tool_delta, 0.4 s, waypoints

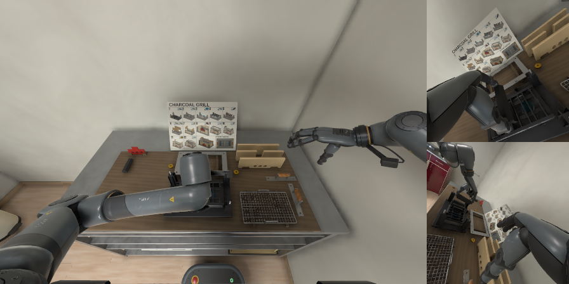R 334 390 337, -26 95 15, -82 -30 48, 96, tips 17 -13 122, 29 106 123, 6 107 125, -18 107 121. L -43 496 292, -1 100 -8, 11 -8 -99, 54, tips 17 1 124, 28 -95 126, 6 -44 64, -13 -42 57. Base. Head 0 45. Camera 693, 0 71 71, 100 0 0

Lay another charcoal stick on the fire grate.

R500501501t500500500 L501493578509501500485t500489501i499510501m500500500r500500500 B500500500 E500500
